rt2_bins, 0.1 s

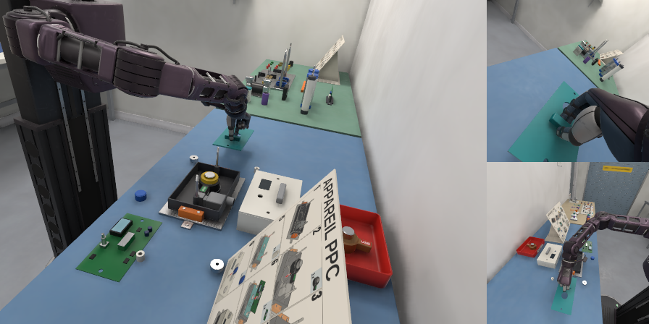R 447 162 941, 1 0 -100, -18 98 0, 9, tips 13 27 104, 20 48 105, 6 48 105, -8 34 51, -18 34 46. Base. Camera 806 -632 1358, -31 80 -50, 90 42 11

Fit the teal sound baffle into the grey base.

0 129 122 137 128 128 128 255 128 128 128 128 128 128 128 128 128 128 128 126 128 128 127 128 128 128
